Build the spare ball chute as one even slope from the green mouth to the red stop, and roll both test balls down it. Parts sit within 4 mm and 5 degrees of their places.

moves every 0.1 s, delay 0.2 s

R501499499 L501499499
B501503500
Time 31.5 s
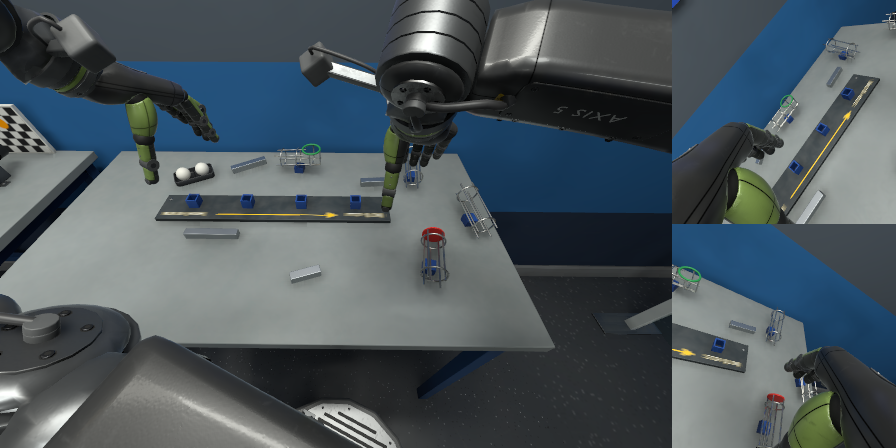C548 R524564329500600499541500591096t515488623i521606624m504606625r487607622l472604602e585520277 L443556334500600500459500409096t515512623i521394624m504394625r487393622l472396602e376531268

B502511501
R499499499 B504522502
B506532503
B508541503
B509548504
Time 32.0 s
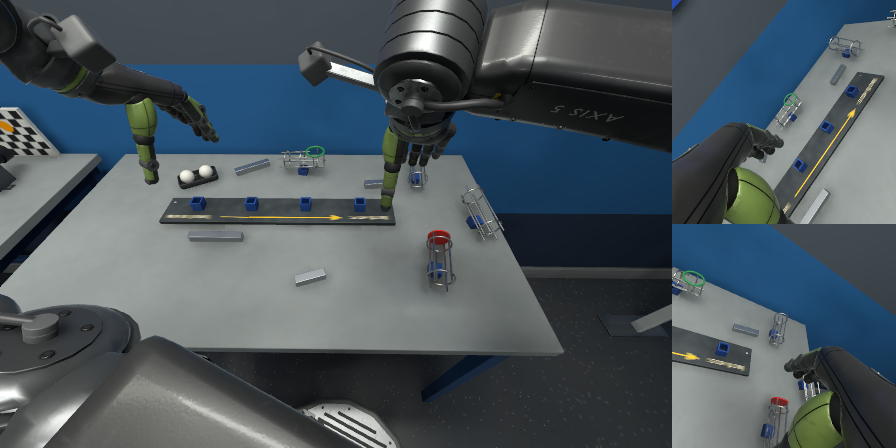C548 R523564330500600500541500591096t515488623i521606624m504606625r487607622l472604602e585520278 L442556335499600500459500409096t515512623i521394624m504394625r487393622l472396602e376531268

B510551504
B510552504
B510550504
B509546504
B508539504
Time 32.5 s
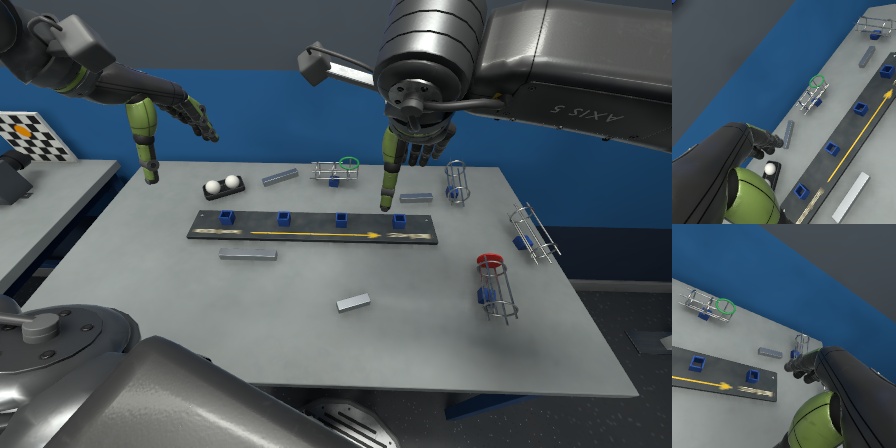C548 R524564329500600499541501591096t515488623i521606624m504606625r487607622l472604602e588520275 L443557334500600500459500409096t515512623i521394624m504394625r487393622l472396602e379531266

B506531503
B504522502
B502511501
hold
hold
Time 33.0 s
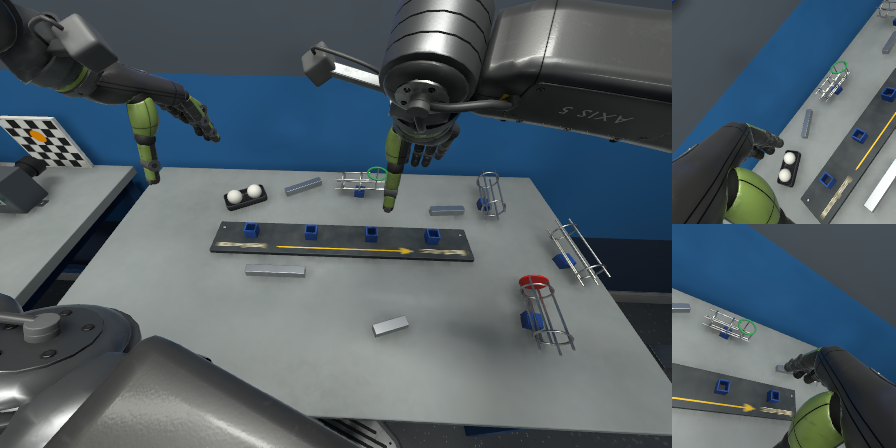C549 R525564329500600499541501591096t515488623i521606624m504606625r487607622l472604602e588520276 L444557334500600500459500409096t515512623i521394624m504394625r487393622l472396602e378531267

L502498498
hold
hold
hold
hold
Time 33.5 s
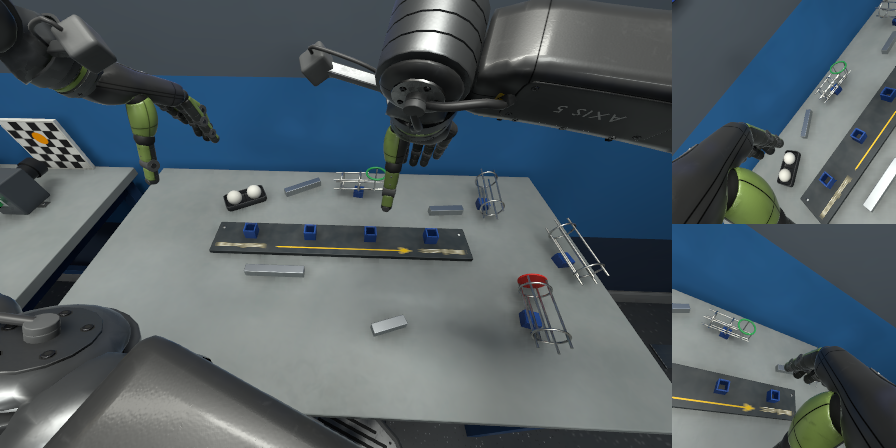C548 R524564329500600499541501591096t515488623i521606624m504606625r487607622l472604602e585520277 L443556334500600500459499409096t515512623i521394624m504394625r487393622l472396602e376531268

hold
hold
R508502505500499499500t500502501i500498501m500498500r500498500l500498501
R515506515499497497500t500512501i500488501m500488500r500488500l500491505
R525508526499495494500t500511501l500492504
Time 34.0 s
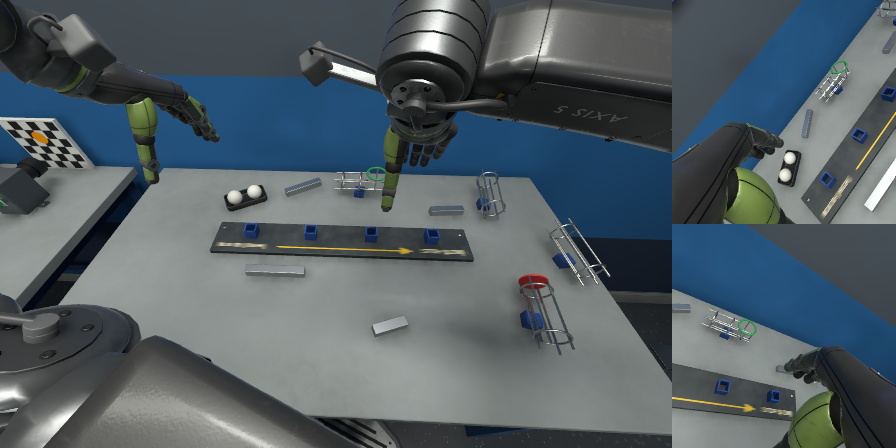C548 R524564329500600499541500591096t515488623i521606624m504606625r487607622l472604602e585520277 L443556334500600500459500409096t515512623i521394624m504394625r487393622l472396602e376531268

R533510533499493492500t500513500i500488500m500488500r500489500l500493503
R538512537499492492500t500511500i500489500m500488500r500488500l501489503
R539514538499492492500t500513500i500488500m500488500r500488500l500487502
R539518538499492491500t500513500i500488500m500488500r500488500l500489501
R537521537499492491500t500505500i500499500m500499500r500495500l500497499
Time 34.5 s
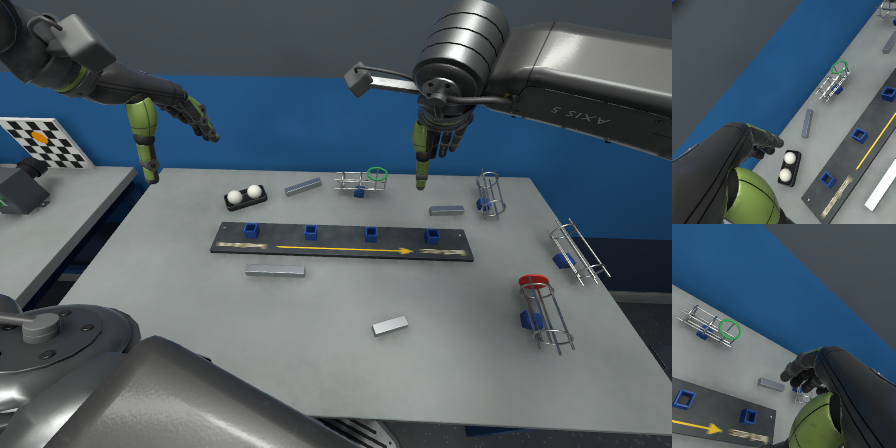C548 R540570346513599497530499595068t515505624i521587626m504589625r488589622l473588610e589524277 L443556334500600500459500409096t515512623i521394624m504394625r487393622l472396602e376531268

R535525536500492491500t501519498i500492499m500496499r500495500l500499499
R534530534500492491500t500503500i500497500m500495500r500496500l500499500
R531536531499492491500i500496500m500495500l500498500
R528541528499492492500t500499500i500498500m500499500
R524546524500492492500t500497500i500499500m500499500
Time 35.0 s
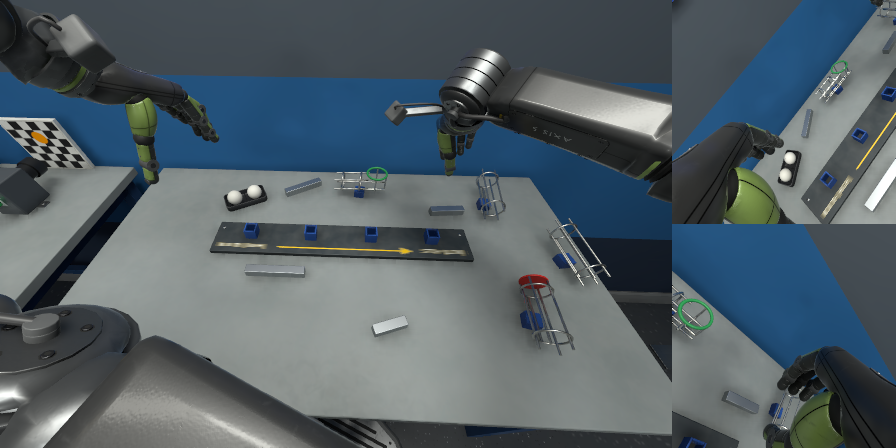C548 R560584365530595497515498599041t515522624i521577625m504579625r488578622l473580609e589533280 L443556334500600500459500409096t515512623i521394624m504394625r487393622l472396602e376531267

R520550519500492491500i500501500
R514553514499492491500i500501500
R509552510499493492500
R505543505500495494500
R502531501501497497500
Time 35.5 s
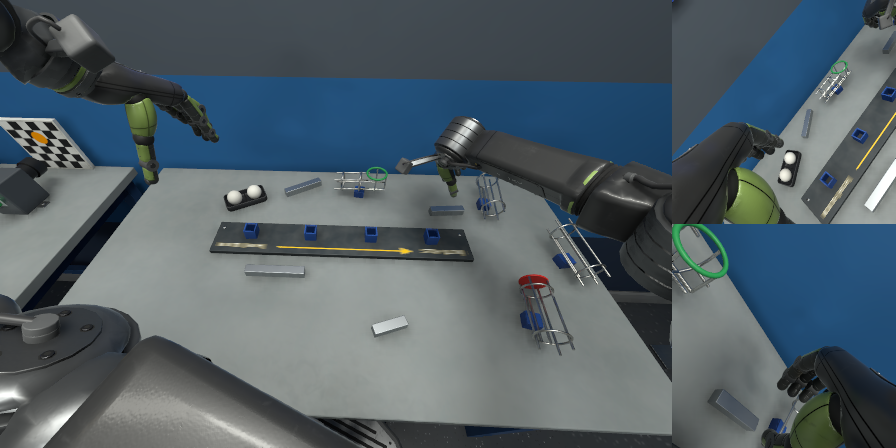C548 R572610377545589499501501600045t515517624i521577625m504577625r488577622l473579609e584548284 L443556334500600500459500409096t515512623i521394624m504394625r487393622l472396602e376531267

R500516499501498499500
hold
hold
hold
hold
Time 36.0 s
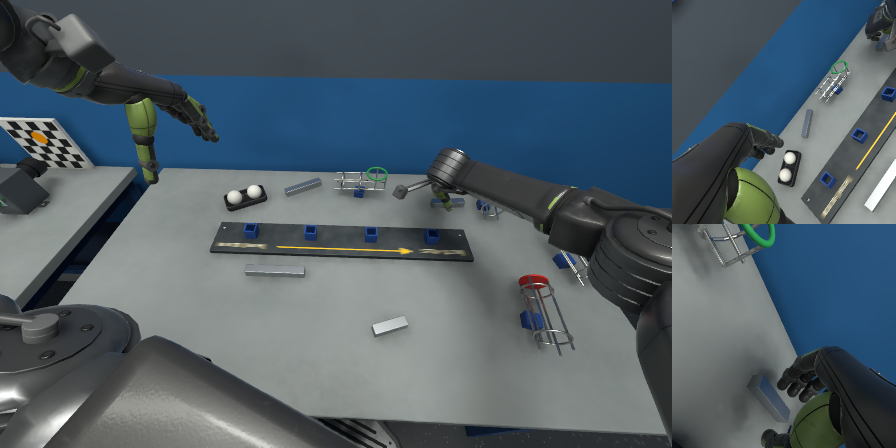C548 R573622378549587501496501600045t515517624i521577625m504577625r488577622l473579609e581556286 L443556334500600500459500409096t515512623i521394624m504394625r487393622l472396602e376531267

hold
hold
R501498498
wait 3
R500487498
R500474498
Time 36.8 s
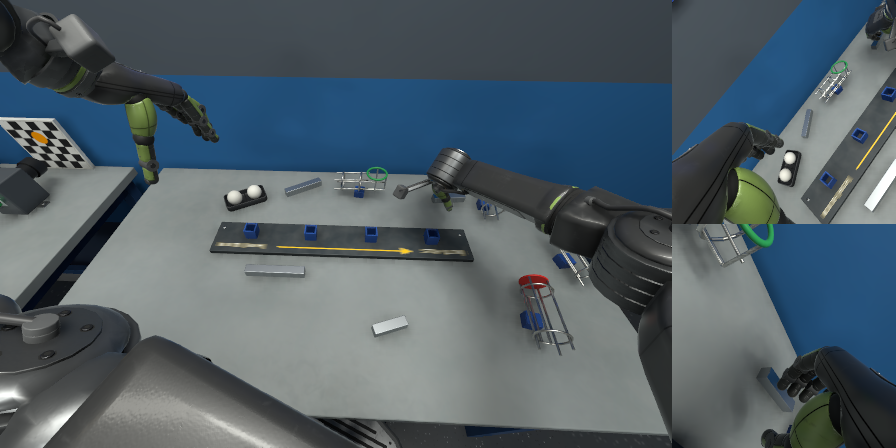C548 R573621378549587501496500600045t515517624i521577625m504577625r488577622l473579609e582555285 L443556334500600500459500409096t515512623i521394624m504394625r487393622l472396602e376531267

R500460498
R500453498
R501458499
R501471498
R500485498
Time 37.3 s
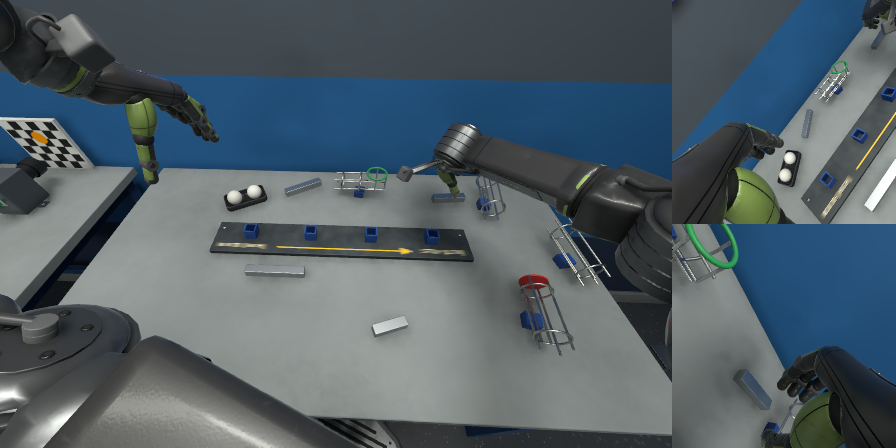C548 R573606377549587502496500600045t515517624i521577625m504577625r488577622l473579609e584547285 L443556334500600500459500409096t515512623i521394624m504394625r487393622l472396602e376531267

R500494499
hold
hold
B500500501
B501497509
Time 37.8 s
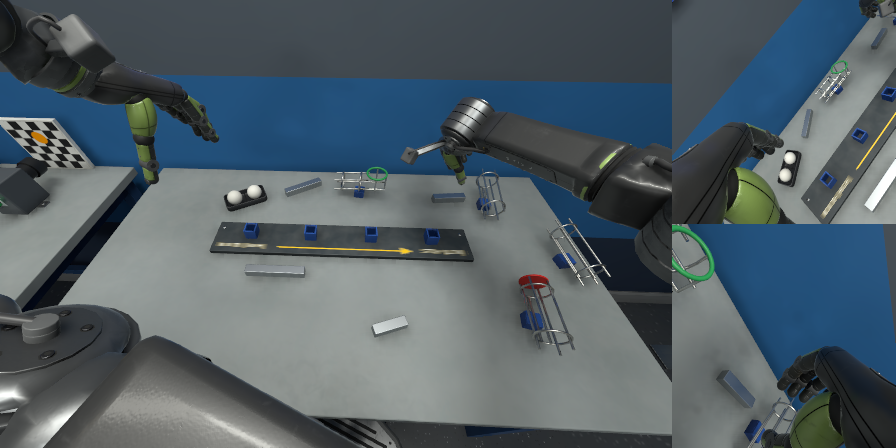C548 R573599377549587501496501600045t515517624i521577625m504577625r488577622l473579609e584543284 L443556334500600500459500409096t515512623i521394624m504394625r487393622l472396602e376531267

B502491524
B503485541
B504480555
B505477564
B506475568
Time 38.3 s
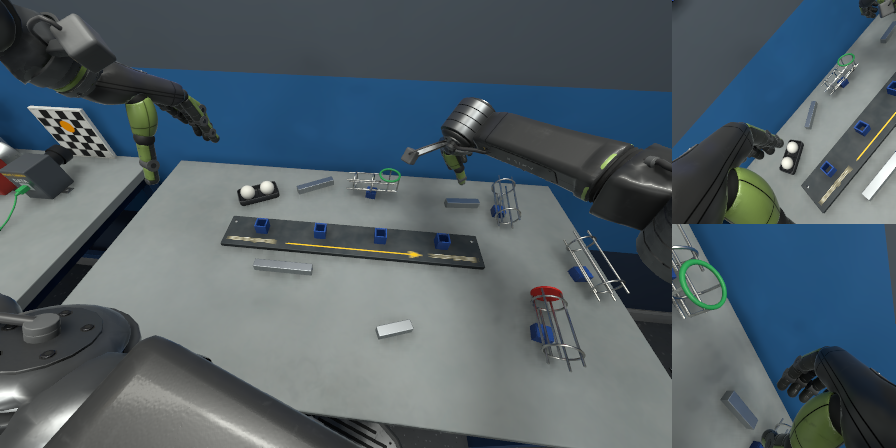C548 R574599377549587501496501600045t515517624i521577625m504577625r488577622l473579609e585543282 L443556334500600500459500409096t515512623i521394624m504394625r487393622l472396602e376531270

B506476567
B506478561
B505482550
B503487535
B501493519
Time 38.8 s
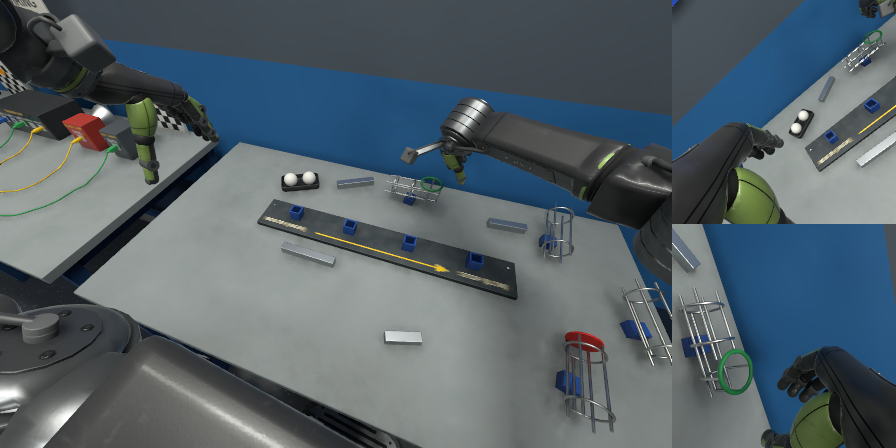C548 R573599378549587501496501600045t515517624i521577625m504577625r488577622l473579609e584543283 L443556334500600500459500409096t515512623i521394624m504394625r487393622l472396602e375531270

hold
hold
hold
hold
hold
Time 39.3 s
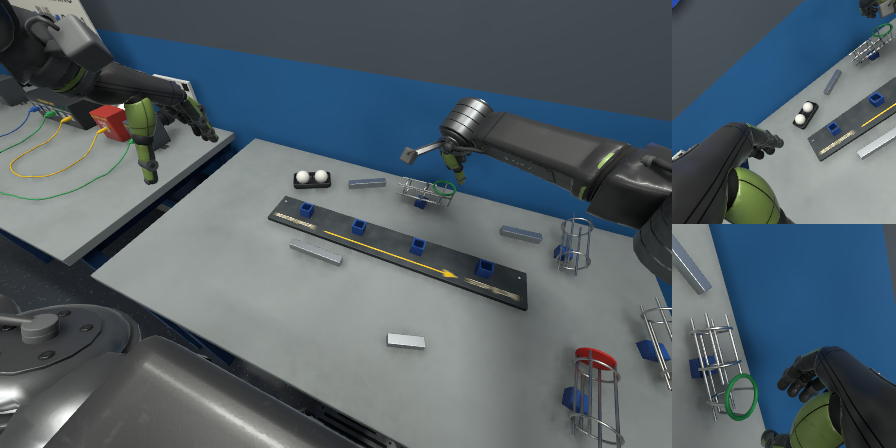C548 R573599378549587501496501600045t515517624i521577625m504577625r488577622l473579609e584543284 L443556334500600500459500409096t515512623i521394624m504394625r487393622l472396602e376531267

hold
hold
hold
R502499498
R510500495500502500500
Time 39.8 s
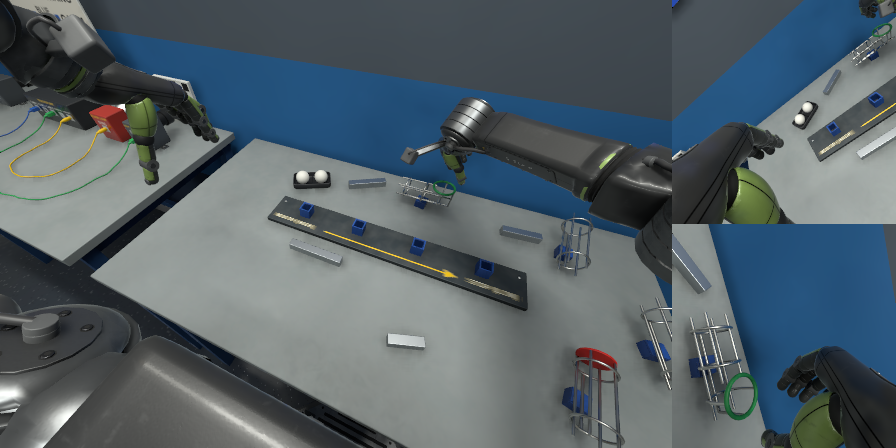C548 R573599377549587501496501600045t515517624i521577625m504577625r488577622l473579609e584543284 L443556334500600500459500409096t515512623i521394624m504394625r487393622l472396602e376531267

R520500490500504500500
R533500484500507500500
R544501479500509500500
R550504477500510500500
R551507477500510500500
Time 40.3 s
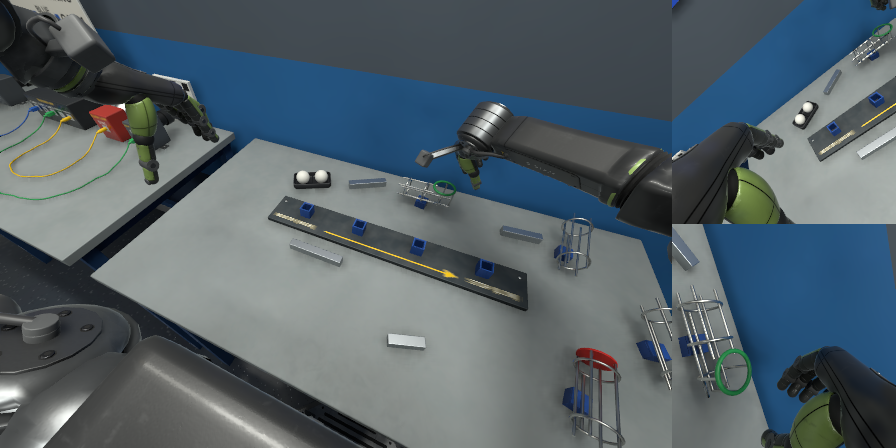C548 R584599373549587498504501600045t515517624i521577625m504577625r488577622l473579609e590542281 L443556334500600500459500409096t515512623i521394624m504394625r487393622l472396602e376531267

R550514477500511500500
R547522478499511500500
R539532482499511500500
R530538487500510500500
R517535492500507500500
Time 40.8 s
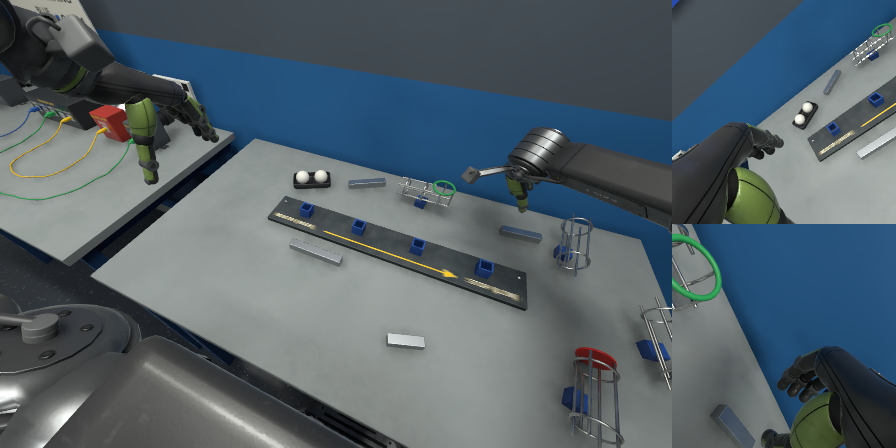C548 R609608361547587487524501597045t515517624i521577625m504577625r488577622l473579609e603544272 L443556334500600500459500409096t515512623i521394624m504394625r487393622l472396602e376531267

R507527496500504500500
R501514498
R501504498
hold
hold
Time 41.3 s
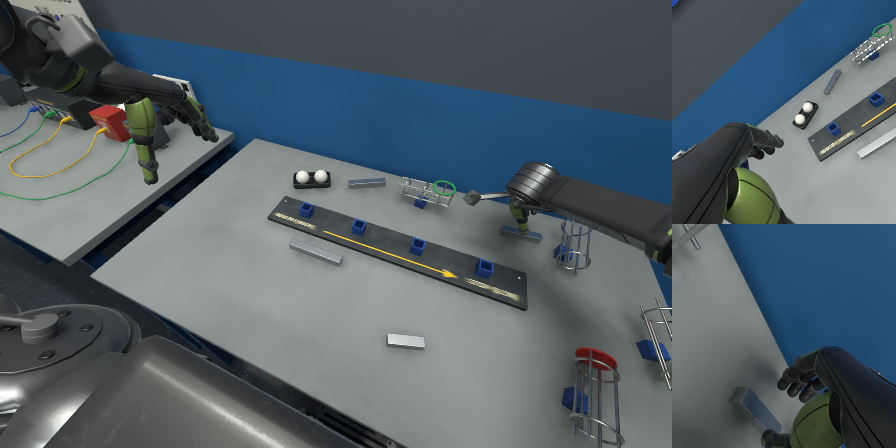C548 R616622358546587483532501595045t515517624i521577625m504577625r488577622l473579609e604553272 L443556334500600500459500409096t515512623i521394624m504394625r487393622l472396602e376531267

R499505498t500505500i500495500m500495500r500495500l500496500
R499512498
R499516499m500495500r500495500l500496500
R499516499t500503500i500495500m500495500r500495500l500496500
R499512498t500503500i500495500m500495500r500495500l500496500
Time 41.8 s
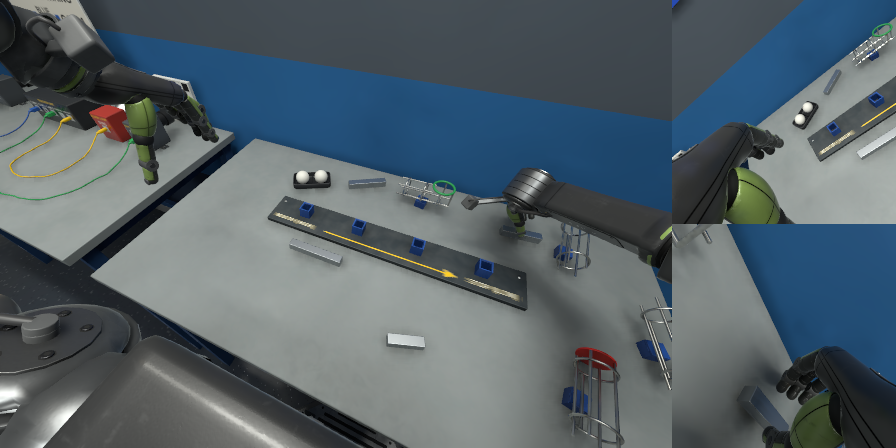C548 R615626357546587483532501595037t515521624i521572625m504573625r488573622l473576609e604554272 L443556334500600500459500409096t515512623i521394624m504394625r487393622l472396602e376531267

R500507498t500503500m500495500r500495500l500496500
R501503499t500503500i500495500m500495500r500495500l500496500
Rt500503500i500495500m500495500r500495500l500495500
Rt500504500m500495500r500495500l500495500
Ri500495500m500495500r500494500l500495500
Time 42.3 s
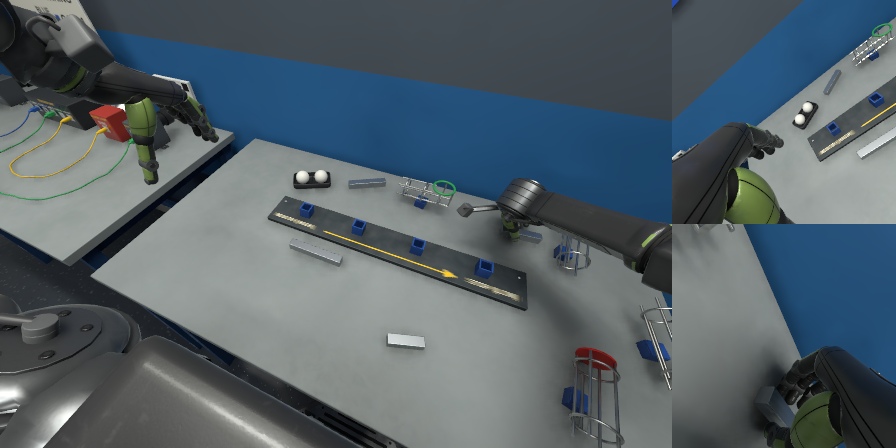C548 R615630358546587483532501595026t515525624i521566625m504565625r488566622l473570609e602557273 L443556334500600500459500409096t515512623i521394624m504394625r487393622l472396602e376531267

Rt500504500i500495500m500495500r500494500l500495500
Rt500504500i500495500m500495500r500494500l500495500
Rt500499500i500494500m500500499r500494500l500494500
Rr500494500l500494500
Rt500508498i500496498m500497498r500497500l500494500
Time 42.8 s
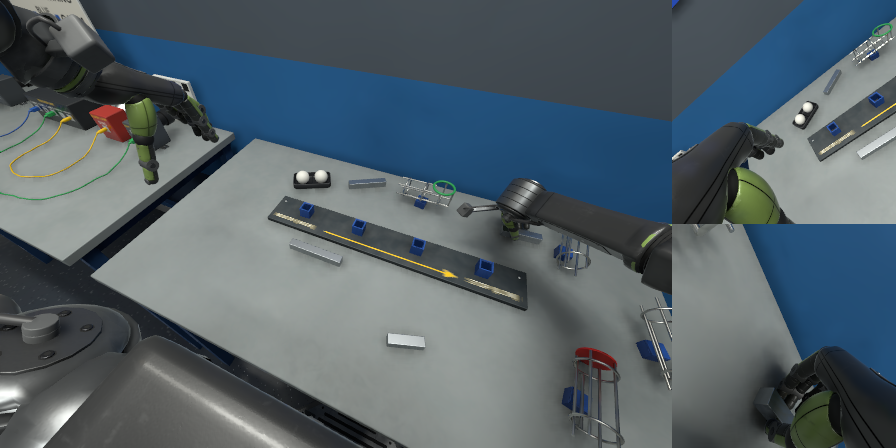C548 R615630358546587484532501595017t515528625i521561626m504560626r488557622l472562609e602557273 L443556334500600500459500409096t515512623i521394624m504394625r487393622l472396602e376531267

Rt501516496i500494497m500495499
Rt501521494i500493497m500494499r500500499
Rt501519495r500498499
R501498498500500501500t501517495i500492497r500497498
R501490498i500491497r501496498
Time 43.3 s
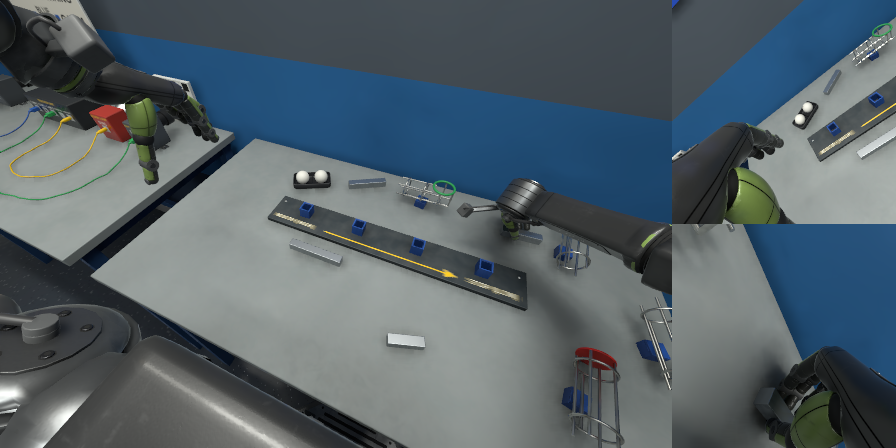C548 R615630358546587483532501595015t515529624i521559625m504559625r487555622l472556609e602557273 L443556334500600500459500409096t515512623i521394624m504394625r487393622l472396602e376531268

R500479499501500502500t501514496i500492497r501497499
R496470498504501509500t500511497i500493498r500500501
R491466495506501516500r500501501
R484464493508501521500t500512497
R477466492509501524500r500501500
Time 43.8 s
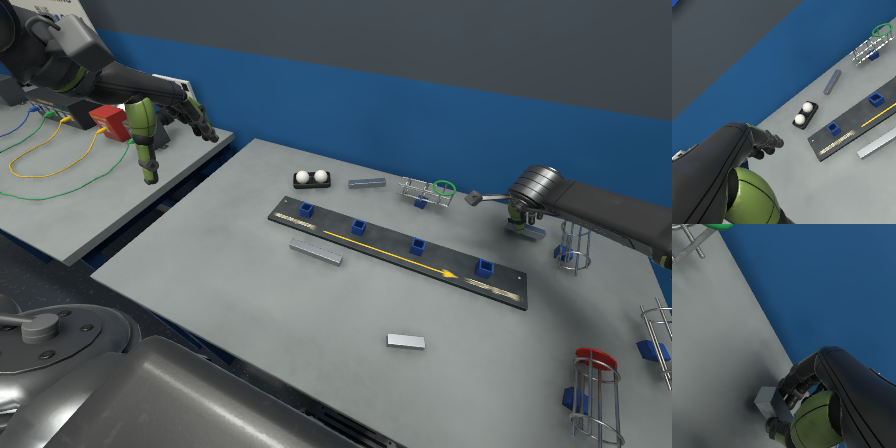C548 R613622357538592486533501594015t516530624i521560626m504560626r488552621l472555609e605553270 L443556334500600500459500409096t515512623i521394624m504394625r487393622l472396602e376531267

R472470491510502525500t501514496i499492497m501494497
R469474491510502525500t501516495i499491497m501493497
R466479490510501525500t501517495r500499500
R464483489509501525500
R463487488509502525500
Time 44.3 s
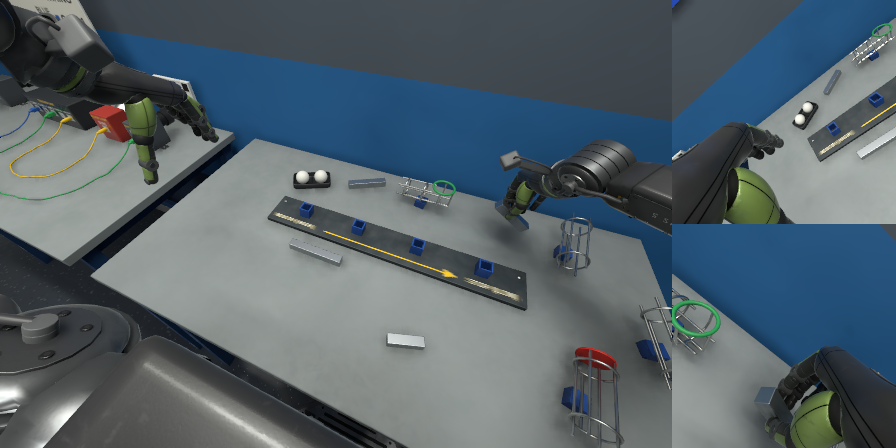C548 R598606354495600503536499593015t516529624i521560625m505559625r488553621l472555609e616548258 L443556334500600500459500409096t515512623i521394624m504394625r487393622l472396602e376531267

R462490489510502525500
R462493489510501526500
R462496489509501526500
R461499489509501525500
R460502489510501525500t501514496i500492497r500501500
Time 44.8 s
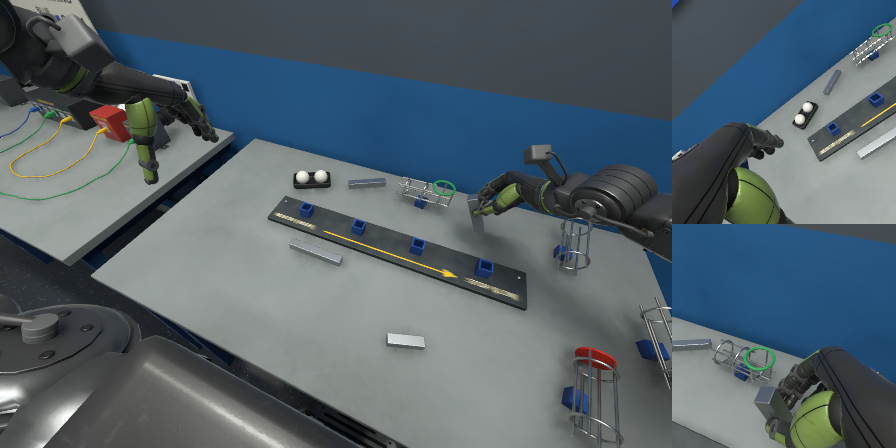C548 R575601350451585521539499592015t516530624i521560625m505559625r488552621l472555609e622555248 L443556334500600500459500409096t515512623i521394624m504394625r487393622l472396602e376531268

R462506489510502524500t500511497i500494498m500494497
R466510490509502522500t500512497i500493498
R477514493506501515500t501514496m500493497
R489515496503500508500t500513497m500494498
R498509499t500512497i499494498
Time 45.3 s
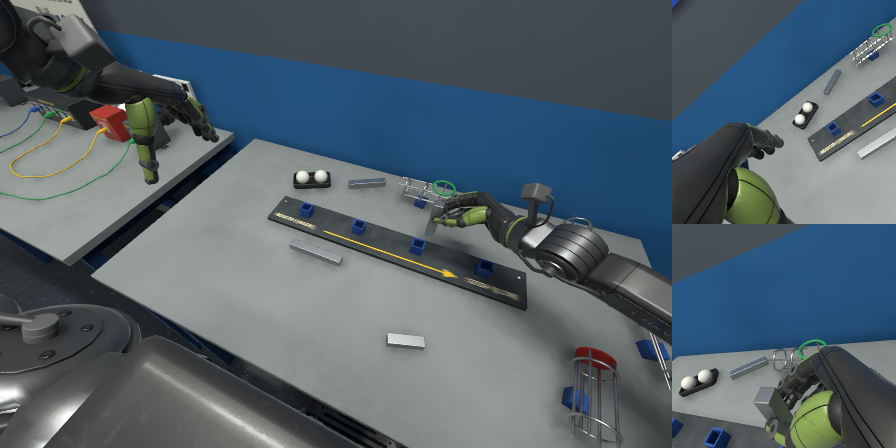C548 R554603346423553535542501591015t516529624i521560625m505559625r488553621l472555609e622573242 L443556335500600500459500409096t515512623i521394624m504394625r487393622l472396602e376531268

R500503499m500494497
hold
hold
hold
R500500497501499499500
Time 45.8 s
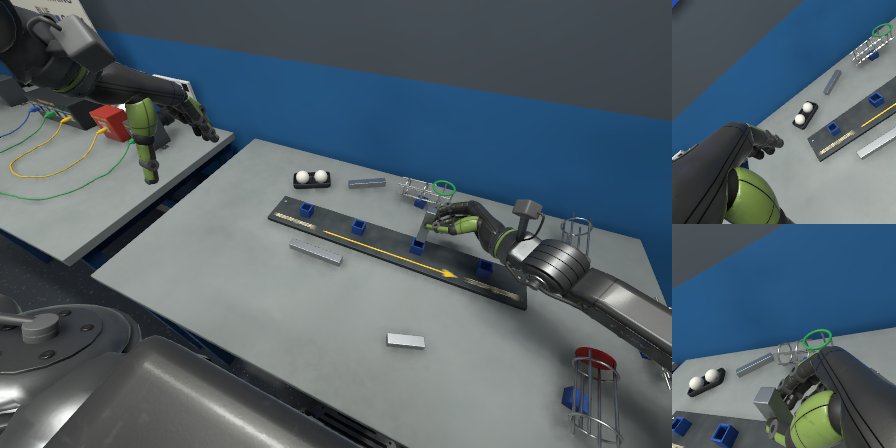C548 R552606345421549536542501591015t516529624i521560626m504559625r488553621l472555609e620579241 L443556335500600500459500409096t515512623i521394624m504394625r487393622l472396602e376531268

R499501495502498498500
R498501494502498497500
R498501495502499497500
R499503496502499498500
R500504498
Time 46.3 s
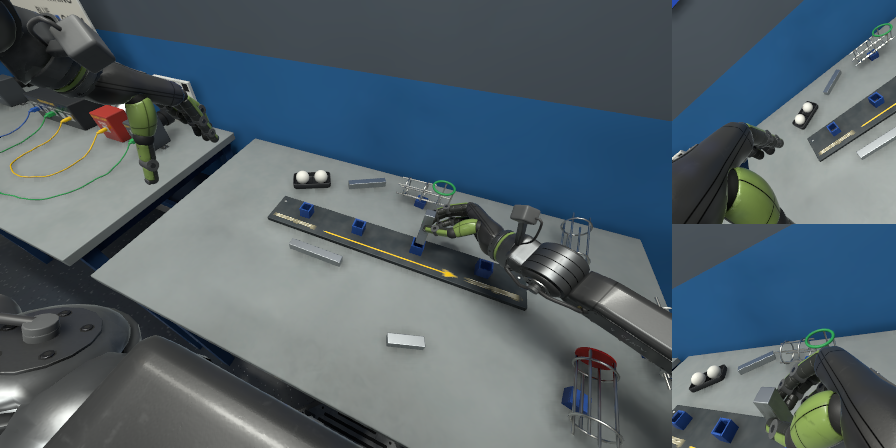C548 R551607344421551535539497592015t516529624i521560626m504559625r488553621l472555609e621579240 L443556334500600500459500409096t515512623i521394624m504394625r487393622l472396602e376531268

R501505499
R500505499
R500505499
R501505499
R501505499
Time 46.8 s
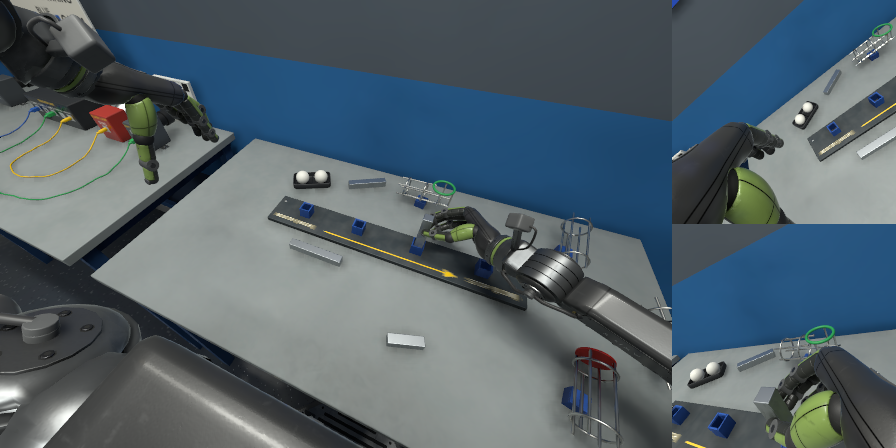C548 R551610343422551535539496592015t516529624i521560626m504559625r488553621l472555609e620581240 L443556335500600500459500409096t515512623i521394624m504394625r487393622l472396602e376531268

R500504499
R500504499
R501504499
R501505499
R501505499
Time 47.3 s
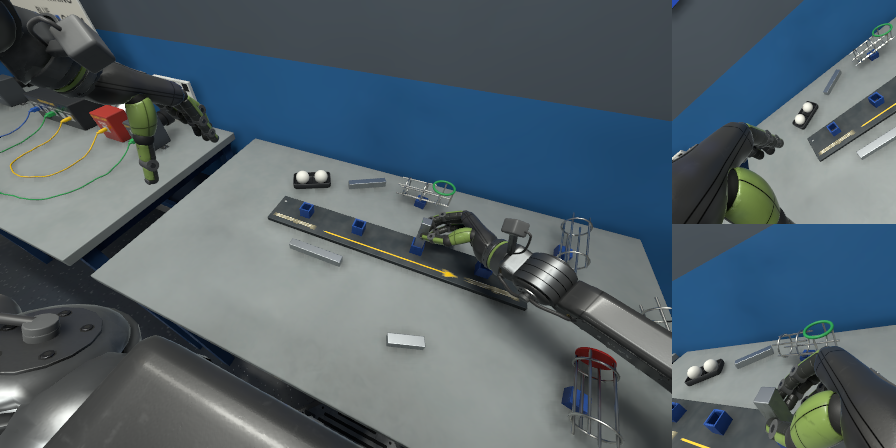C548 R551613343422551535539496592015t516529624i521560626m504559625r488553621l472555609e619583239 L443556335500600500459500409096t515512623i521394624m504394625r487393622l472396602e376531268

R501505498
R501504498
R500503499
R500501499
hold
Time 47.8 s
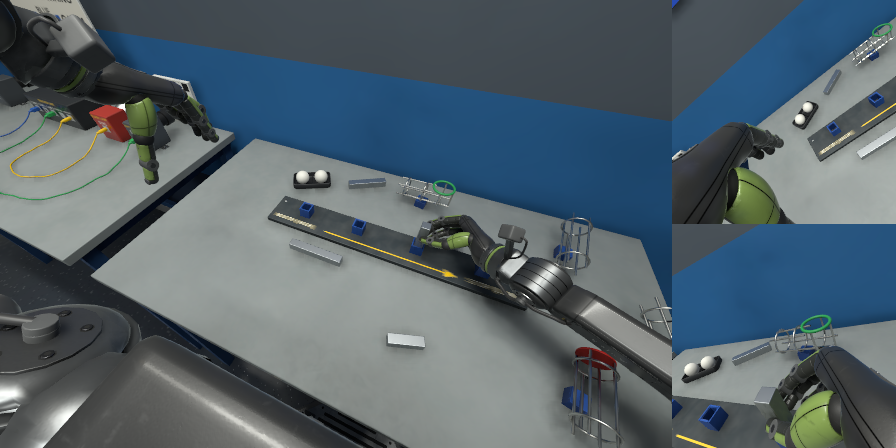C548 R551616343422551535539496592015t516529624i521560626m504559625r488553621l472555609e619585239 L443556335500600500459500409096t515512623i521394624m504394625r487393622l472396602e376531268

hold
Rt500506498i500497499m500497498
R502500499t499500500i500499500m500499500
R503499498t500498500i500502500m500502500r500502500l500502500
Rt500496500i500504500m500504500r500505500l500505500
R502498499t500491500i500512500m500512500r500517500l499514500
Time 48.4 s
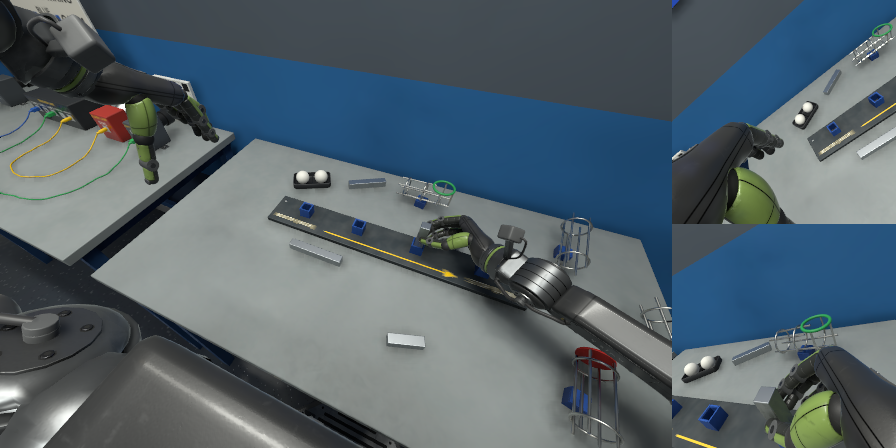C548 R551616343422551535539496592017t516528625i521560626m504560625r488553621l472555609e619585239 L443556335500600500459500409096t515512623i521394624m504394625r487393622l472396602e376531268

R503497498t499484499i500519499m500517500r500520500l500525500
R509493496t499489500i500515500m500516501l500520500
R514488493500500500500m500509500r500512500l501513499
R516480492497500495500r500508500
R514473493494500489500t500501500
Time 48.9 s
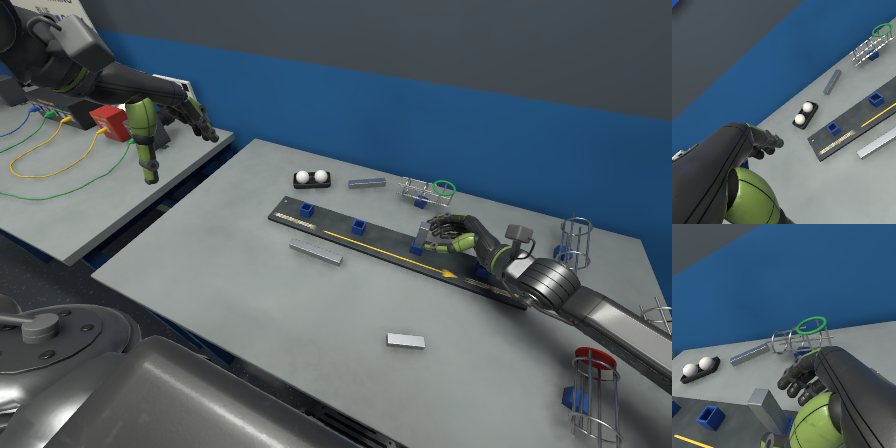C548 R554615342422551535539496592050t515514624i521579625m504578625r488573621l472580610e620583238 L443556334500600500459500409096t515512623i521394624m504394625r487393622l472396602e376531268

R510463495492501483500
R506457496490501479500e505449516
R499454499489500477500
R493455501489500477500
R489464503490500480500
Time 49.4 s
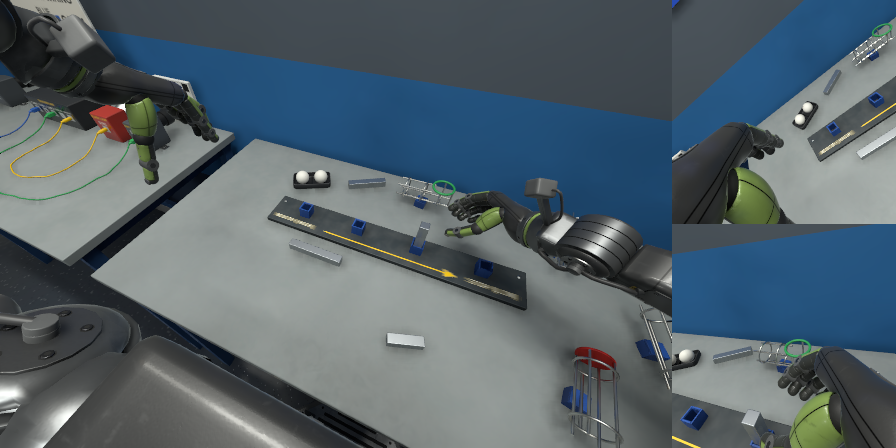C548 R561598340439574528540498592050t515514624i521580626m504579625r488580621l472582609e625563240 L443556335500600500459500409096t515512623i521394624m504394625r487393622l472396602e375531268

R489475503493501485500
R494487502496500492500
R498494500
R501498499500500500500
hold
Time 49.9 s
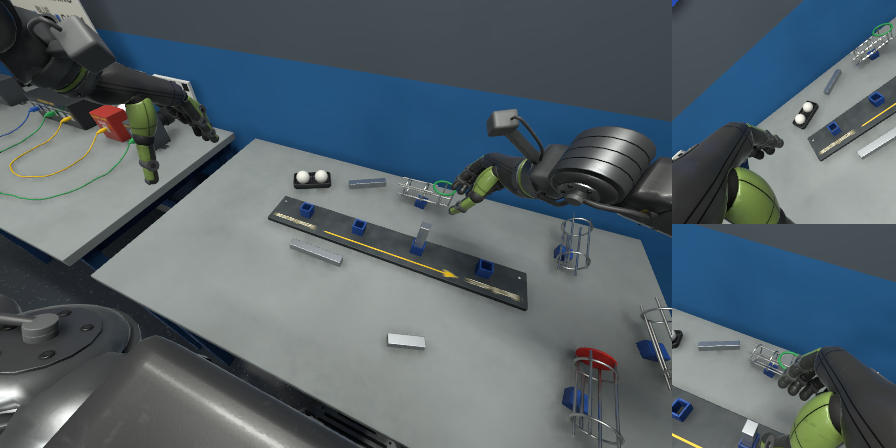C548 R558585341461591517539500592050t515514624i521580626m504579625r488580621l472582609e620545253 L443557334500600500459500409096t515512623i521394624m504394625r487393622l472396602e376531268

hold
B499503494
B497508484
B494514472
B492520461
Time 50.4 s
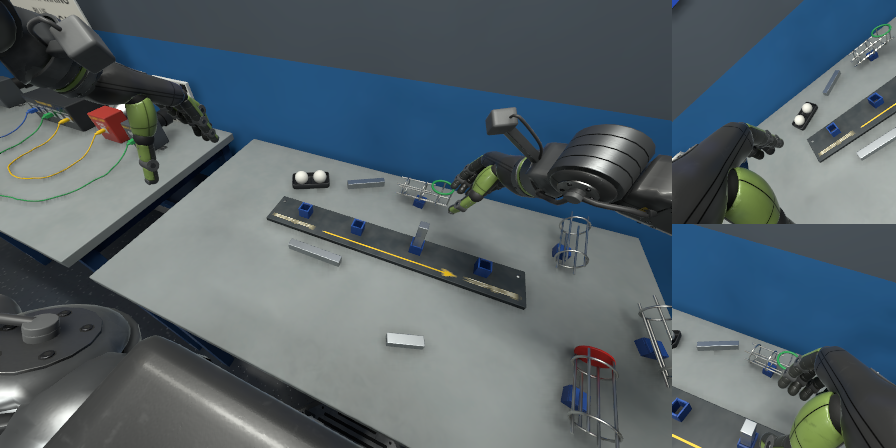C548 R557585341461591517540500592050t515514624i521580626m504579625r488580621l472582609e619545255 L442556335500600500459500409096t515512623i521394624m504394625r487393622l472396602e375531267

B491526452
B490530443
B489534435
B488537429
B487539424
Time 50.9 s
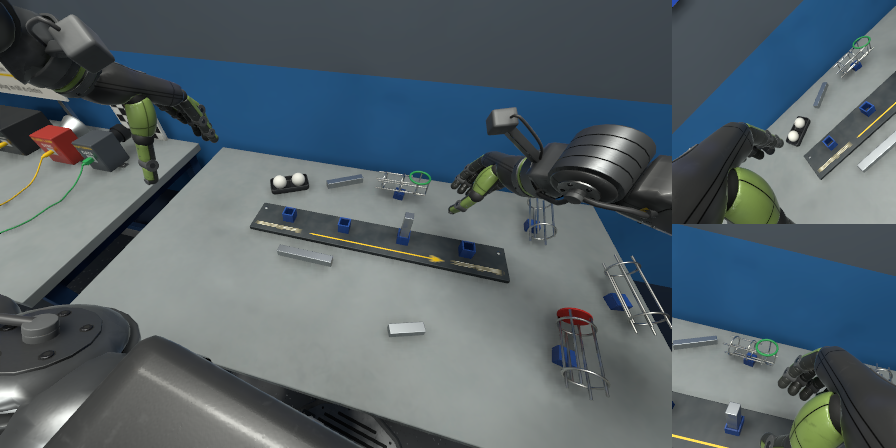C548 R557585341461591517540499592050t515514624i521580626m504579625r488580621l472582609e620545257 L443556335500600500459500409096t515512623i521394624m504394625r487393622l472396602e376531265

B487540422
B487541422
B487541422
B487539425
B488537430
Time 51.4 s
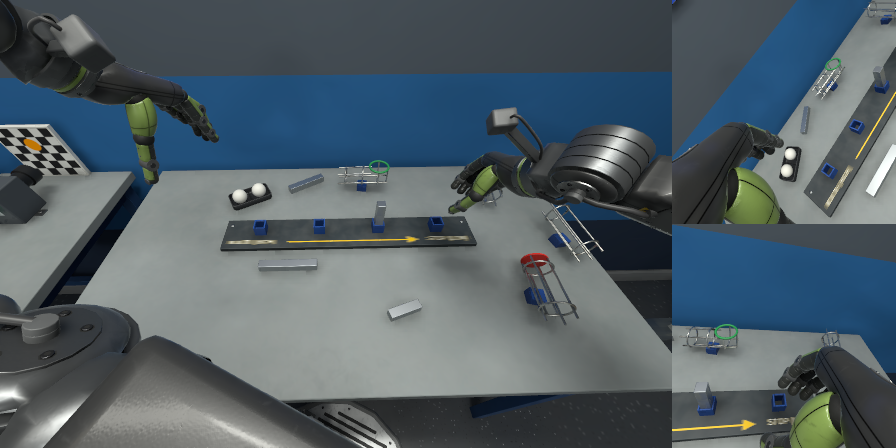C548 R557585341461591517540499592050t515514624i521580626m504579625r488580621l472582609e621545258 L443556335500600500459500409096t515512623i521394624m504394625r487393622l472396602e377531265

B489533436
B490529443
B491525452
B493520462
B495514473
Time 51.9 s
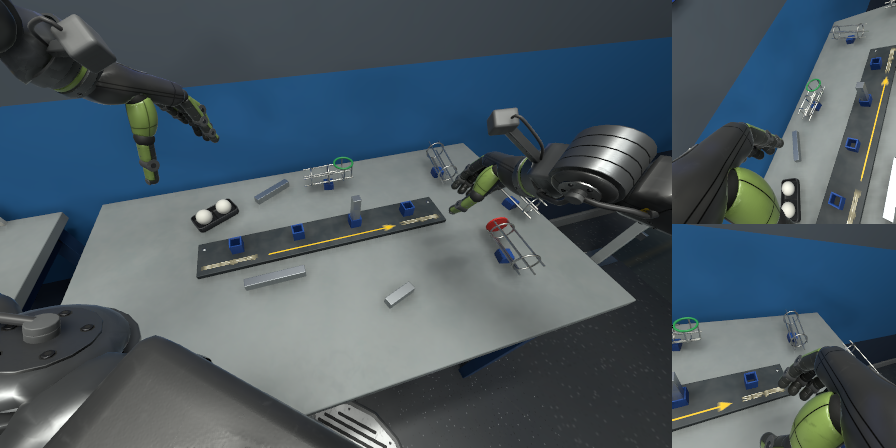C548 R558585341461591517540499592050t515514624i521580626m504579625r488580621l472582609e621545256 L443556334500600500459500409096t515512623i521394624m504394625r487393622l472396602e377531266

B497507485
hold
hold
hold
hold
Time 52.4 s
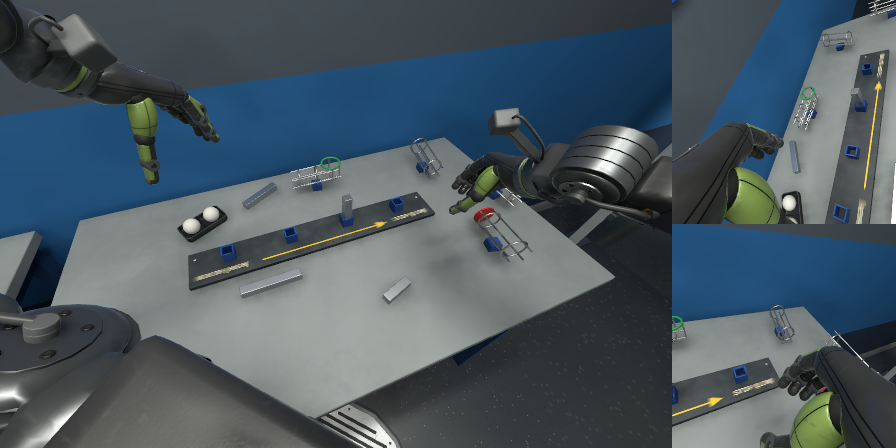C548 R558585341461591517540499592050t515514624i521580626m504579625r488580621l472582609e620545253 L443556334500600500459500409096t515512623i521394624m504394625r487393622l472396602e376531268

hold
hold
hold
hold
L506504495502508500500t500497501i500503501m500504500r500504500l500502501
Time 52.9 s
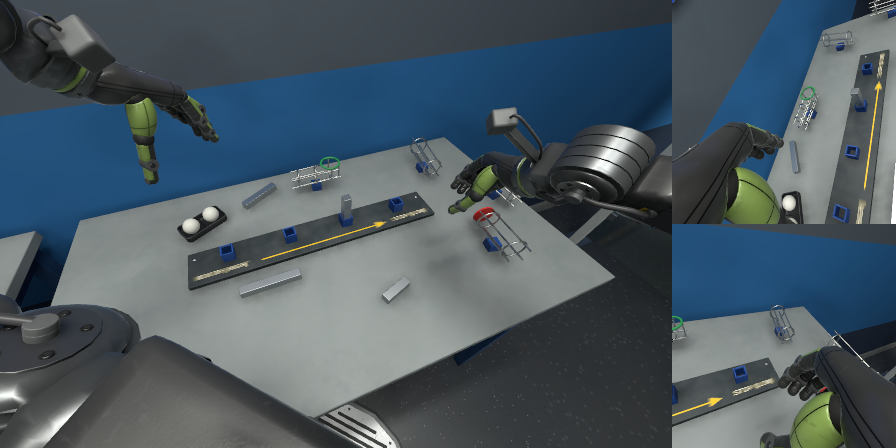C548 R557585341461591517540500592050t515514624i521580626m504579625r488580621l472582609e619545254 L443556335500600500459500409096t515512623i521394624m504394625r487393622l472396602e376531268

L511510492505516500500t500489501i500512501m500512500r500512500l500509505
L515513489506521500500t500488501m500512500r500512500
L517515487507524500500t500487500i500512500m500512500r500512500
L517517488508525500500t500489500i500510500m500512500r500512500l501511503
L517518489507525499500t500488500i500512500m500512500r500512500l501511502
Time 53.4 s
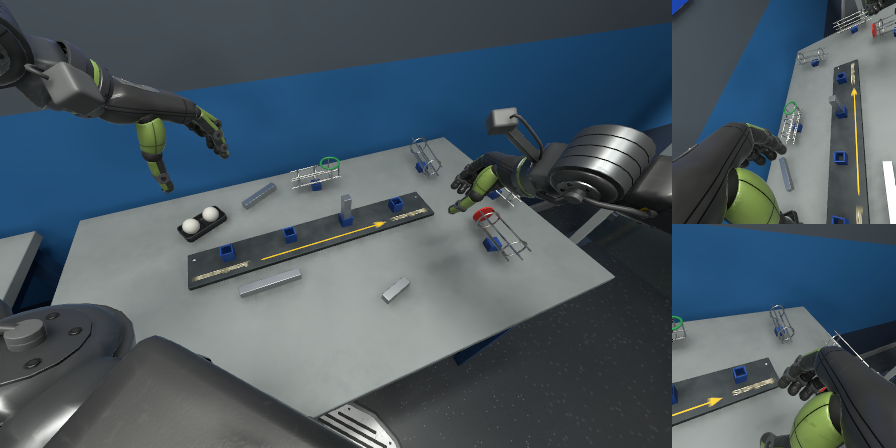C548 R557585341461591517540500592050t515514624i521580626m504579625r488580621l472582609e619545254 L447561332500600506438505422080t515501625i521406626m504405625r487405622l472404607e375534266

L516519489507526499500t500487500i500511500m500512500r500512500l500512501
L514520490507526500500t500495500i500501500m500501500r500505500l500504499
L512521491508525500500t501481498i500508499m500504499r500505500l499503499
L511522491508525500500t500497500i500504500m500504500r500503500l500502500
L510523492507526500500t500496500i500504500m500503500l500503500
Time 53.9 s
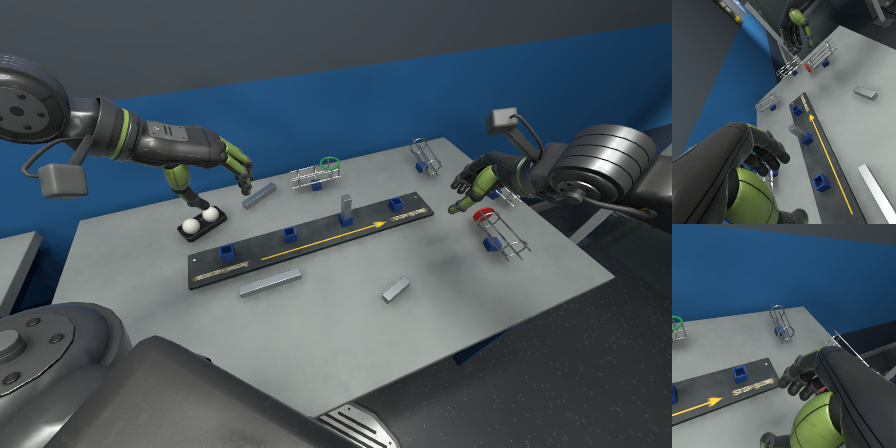C548 R557585341461591517540500592050t515514624i521580626m504579625r488580621l472582609e619545254 L456572327507598518409514461053t515486624i521418626m504418625r488420622l473418609e373539263

L509524493507526500500t501483496i500512498m500509499
L508525494507526500500t500503500i500501500m500501500
L507525495508526500500i500498500
L506525495508526500500t499513502
L505525495507525500500
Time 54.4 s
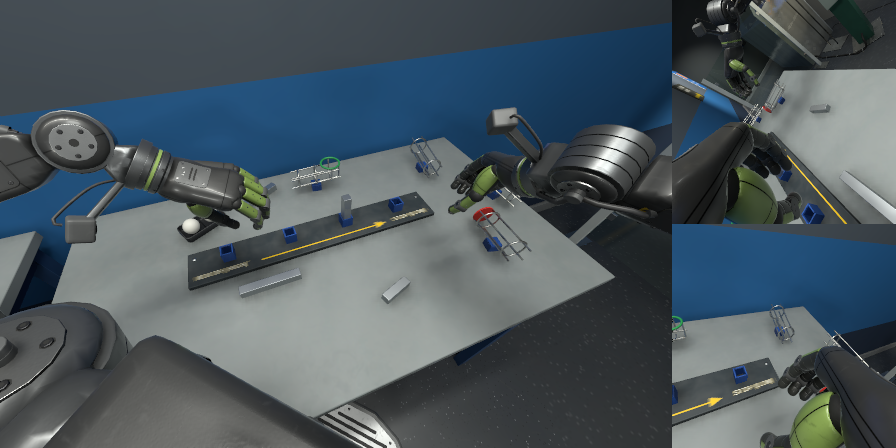C548 R557585341461591517540500592050t515514624i521580626m504579625r488580621l472582609e619545254 L461585324519595525402517510031t516473623i521428625m504425625r488423622l473421609e373544267

L505525496507525500500
L504526496508526500500
L504526496508526500500
L503526496507526500500
L502526497508526500500
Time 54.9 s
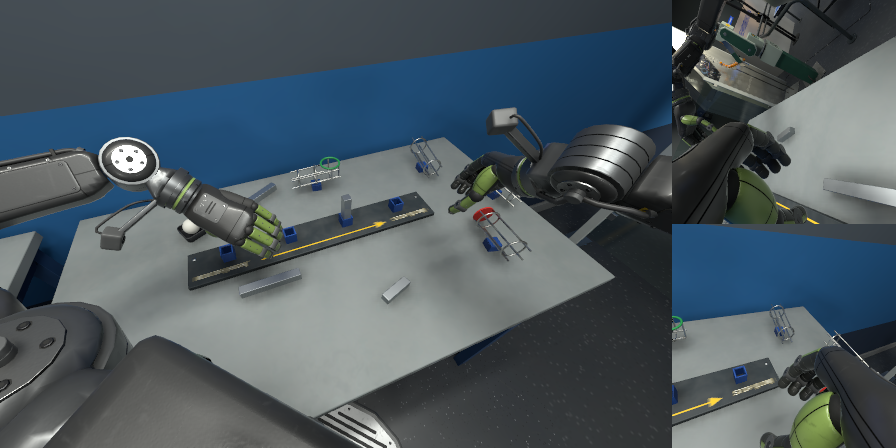C548 R557585341461591517540500592050t515514624i521580626m504579625r488580621l472582609e619545254 L464599322532591525419513556045t515483624i521423625m504423625r488423622l473421609e375547277

L502525498508525500500
L502524498507525501500
L501524498507523501500
L500522498505516500500
L500519498503509500500
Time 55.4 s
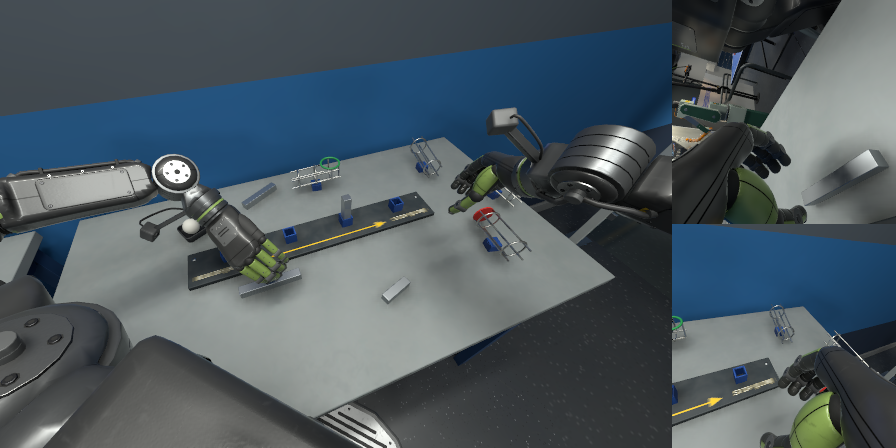C548 R557585341461591517540500592050t515514624i521580626m504579625r488580621l472582609e619545253 L465613322544588519454504589045t515483625i521423625m504423625r488423622l472421609e379551290

L500511498501504500500
hold
hold
hold
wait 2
L501497499
